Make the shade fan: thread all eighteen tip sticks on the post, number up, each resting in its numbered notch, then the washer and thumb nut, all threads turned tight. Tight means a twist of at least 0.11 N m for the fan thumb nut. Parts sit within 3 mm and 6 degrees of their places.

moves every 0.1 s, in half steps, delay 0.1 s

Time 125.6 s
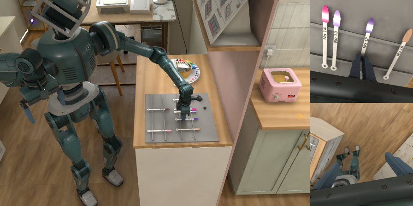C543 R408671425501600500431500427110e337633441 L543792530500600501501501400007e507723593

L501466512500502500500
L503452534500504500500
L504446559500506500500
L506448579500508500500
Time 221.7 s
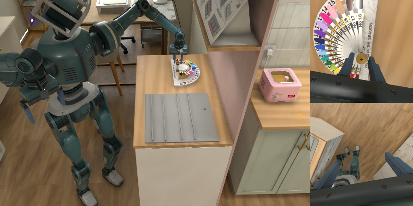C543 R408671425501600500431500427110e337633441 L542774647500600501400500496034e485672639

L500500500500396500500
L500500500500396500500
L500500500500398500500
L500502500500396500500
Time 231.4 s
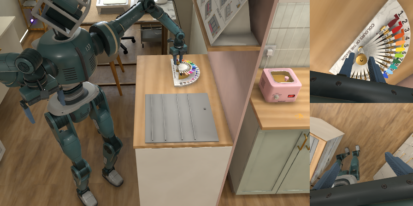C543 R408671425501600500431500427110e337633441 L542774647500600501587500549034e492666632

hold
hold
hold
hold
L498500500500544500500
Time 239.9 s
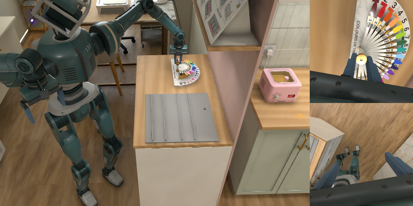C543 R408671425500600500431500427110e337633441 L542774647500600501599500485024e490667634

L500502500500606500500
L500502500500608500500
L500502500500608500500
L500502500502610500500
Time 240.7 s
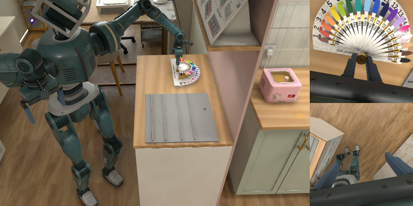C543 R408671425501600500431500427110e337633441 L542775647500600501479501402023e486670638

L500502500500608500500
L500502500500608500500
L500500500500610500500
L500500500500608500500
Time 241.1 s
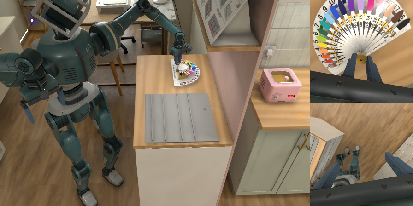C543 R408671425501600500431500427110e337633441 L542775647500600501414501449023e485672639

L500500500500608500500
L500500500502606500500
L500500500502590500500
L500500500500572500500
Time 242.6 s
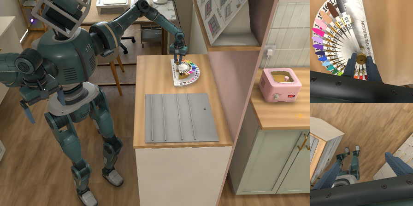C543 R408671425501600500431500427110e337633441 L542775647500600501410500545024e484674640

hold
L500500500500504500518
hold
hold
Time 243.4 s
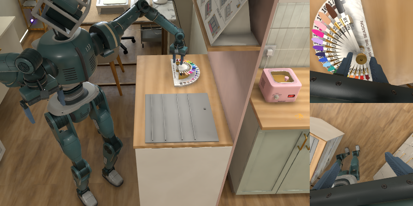C543 R408671425500600500431500427110e337633441 L542774647500600501412500547042e483673640

L500468500
L498454500
L488442501
L474436501
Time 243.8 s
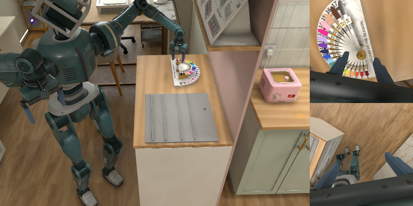C543 R408671425500600500431500427110e337633441 L542766647500600501412500547060e479668642

L458436502
L442442498
L428454499
L418466500
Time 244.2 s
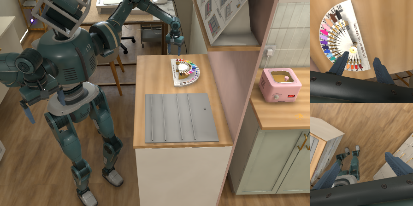C543 R408671425500600500431500427110e337633441 L531753647501600501412500547060e465657645

L422478500
L432486499
L450494499
L468498499
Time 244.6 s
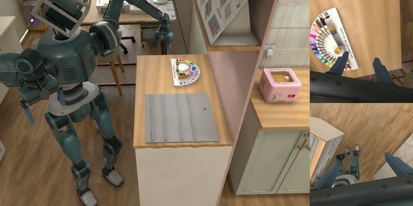C543 R408671425500600500431500427110e337633441 L515748647501600501412500547060e453650645

L484500498
hold
hold
hold
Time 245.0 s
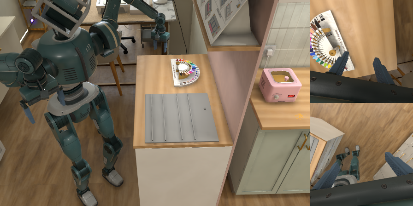C543 R408671425500600500431500427110e337633441 L512748646500600501412500547060e451650645

hold
hold
hold
hold
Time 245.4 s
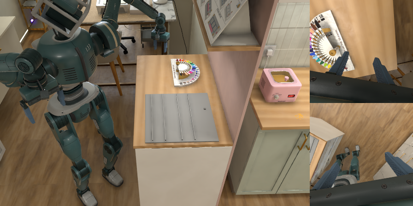C543 R408671425501600500431500427110e337633441 L512748646500600501412500547060e451650645

hold
hold
hold
hold
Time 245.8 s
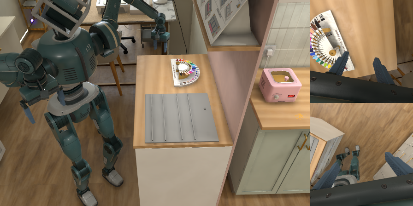C543 R408671425501600500431500427110e337633441 L512748646500600501412500547060e451650645

done
